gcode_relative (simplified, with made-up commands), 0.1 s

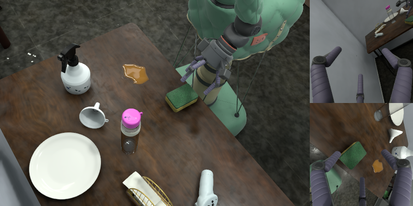R 263 -390 98, 8 -63 -77, 9 -76 64, 102. L 559 106 259, 24 -97 -7, -95 -23 -21, 102. Camera 671 -802 890, -42 30 -86, 43 90 10

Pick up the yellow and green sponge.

T1 G91 G1 X0.3 Y-3.9 Z-6.5 A0.0 B0.0 C0.0 S102.0
